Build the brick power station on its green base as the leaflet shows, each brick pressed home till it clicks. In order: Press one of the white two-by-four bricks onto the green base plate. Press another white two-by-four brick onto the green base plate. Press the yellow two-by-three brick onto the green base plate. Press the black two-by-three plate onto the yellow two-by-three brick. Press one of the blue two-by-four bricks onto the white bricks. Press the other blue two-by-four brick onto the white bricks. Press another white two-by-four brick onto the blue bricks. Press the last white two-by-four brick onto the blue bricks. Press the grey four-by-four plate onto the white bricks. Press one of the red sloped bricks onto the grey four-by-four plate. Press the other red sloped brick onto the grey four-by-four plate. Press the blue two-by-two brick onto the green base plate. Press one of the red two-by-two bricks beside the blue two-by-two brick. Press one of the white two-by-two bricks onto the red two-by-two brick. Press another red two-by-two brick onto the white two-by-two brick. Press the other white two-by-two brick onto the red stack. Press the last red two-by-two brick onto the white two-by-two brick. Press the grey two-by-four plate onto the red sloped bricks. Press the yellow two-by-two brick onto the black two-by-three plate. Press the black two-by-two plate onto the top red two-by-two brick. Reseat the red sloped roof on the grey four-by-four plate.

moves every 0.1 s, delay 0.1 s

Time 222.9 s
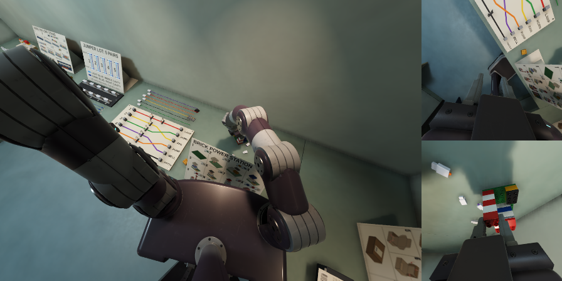C560 R552711376543589515467500594043e538606326 L412638316500600500595500531038e452535281 E512560

hold
hold
hold
hold
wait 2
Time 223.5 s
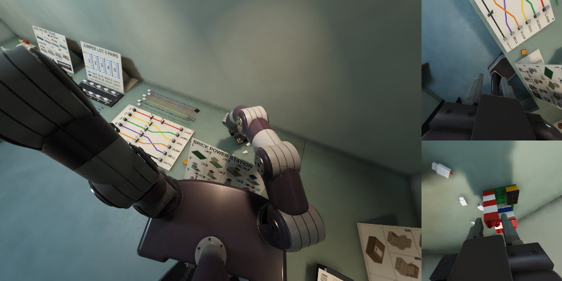C560 R553712376543589515467500594042e538605326 L412638316500600500595500531038e452535280 E512560

hold
R501498499
R501489499
R501478498500501500500
R505467492500505501500
R510459484500510502500
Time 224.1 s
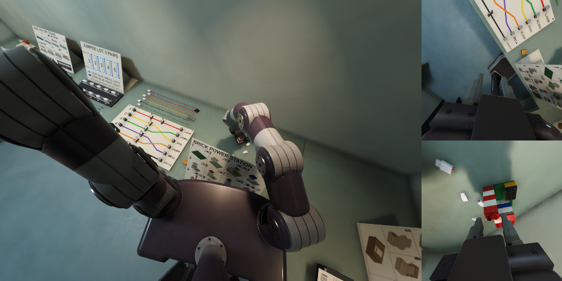C560 R553705375543589514468500595042e538601325 L412638316500600500595500531038e452535280 E512560

R515457476499515503500
R518459470498520503500
R521461466499523504500
R522462464499524504500
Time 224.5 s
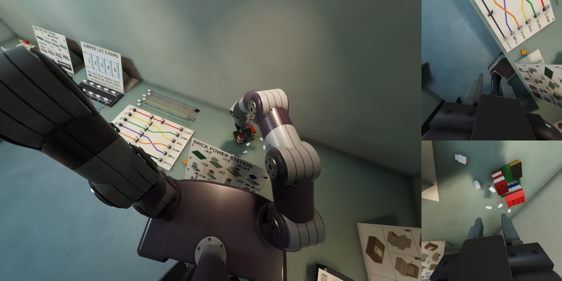C560 R559687365541591504492499600042e542583320 L412638316500600500595500531038e452535281 E512560

R522464463499525504500
R522466462499525504500
R523467461500526505500
R523468460501527505500
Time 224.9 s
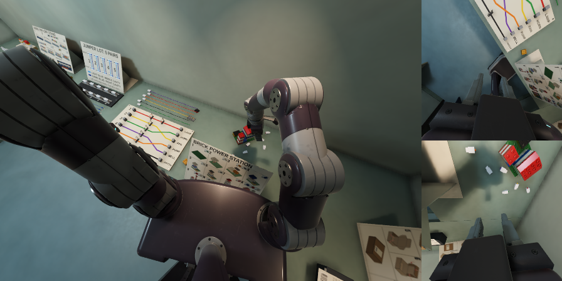C560 R569670347532594490534499594042e553563309 L412638316500600500595500531038e452535281 E512560

R524469459501528504500
R524470459501528504500
R524472459502528504500
R524473459502529504500
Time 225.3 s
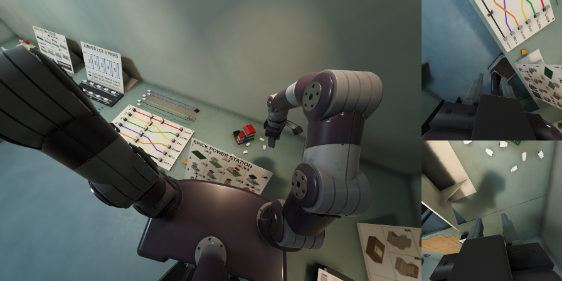C560 R578658333521596483565499576042e560553298 L412638316500600500595500531038e452535281 E512560

R525474459503530503500
R525476458503530503500
R525477458503530503500
R526478458504530502500
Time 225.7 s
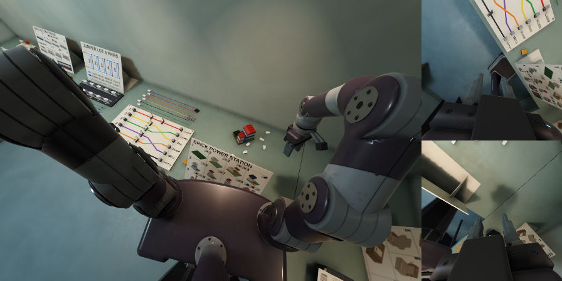C560 R590646313506598483594500535042e567541278 L412638316500600500595500531038e452535281 E512560

R527479458504531501500
R527480458504531500500
R527481458504531499500e496488472 Le500501500
R527483457504531499500
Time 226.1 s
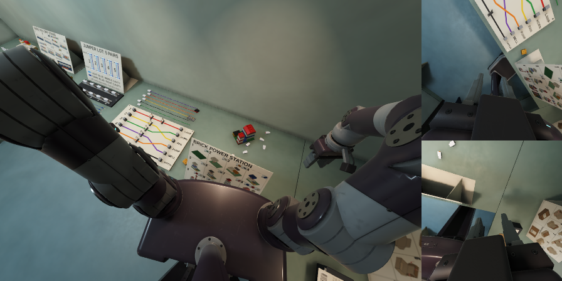C560 R601638296499599490599500489042e566536263 L412638316500600500595500531038e452536281 E512560

R528489457504532498500
R529495457504532498500
R527500461503529497500
R522504468502524497500
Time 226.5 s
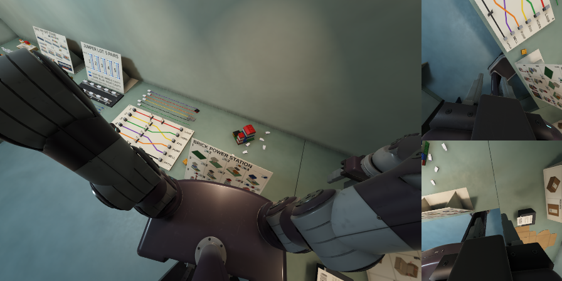C560 R612635280497600498586501450042e565535257 L412638316500600500595500531038e452536281 E512560

R515506479501516498500
R508506489500508499500
R503503495499503499500
R501501498499501499500
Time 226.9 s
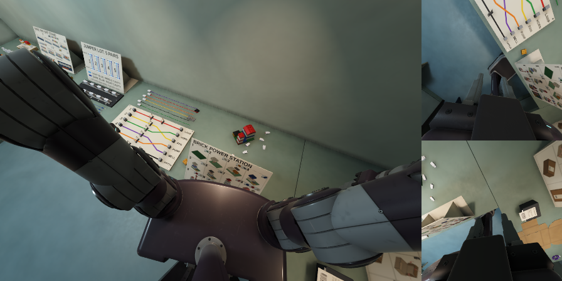C560 R617638272499600500574501433042e567536255 L412638316500600500595500531038e452536281 E512560

hold
hold
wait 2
R500499501
R500500502
